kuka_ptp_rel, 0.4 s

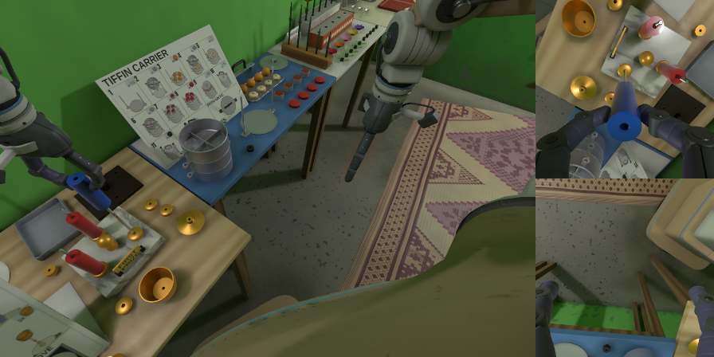R joints 133 62 -129 127 -78 14 30, 300 -387 229, 0 1 -100, -49 87 1, 126, tips 0 -74 146, 0 74 147. L joints 118 3 -122 70 -71 35 36, 466 140 262, 0 0 -100, 50 87 0, 21, tips 0 19 145, 0 -19 146. Torso joints 514. Base. Camera 85 -37 624, 52 -28 -81, -48 -88 0

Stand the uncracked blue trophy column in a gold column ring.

L: PTP_REL {A1 -1.47, A2 0.72, A3 0.17, A4 0.54, A5 0.83, A6 -1.26, A7 0.28}
L: GRIP(6.2)
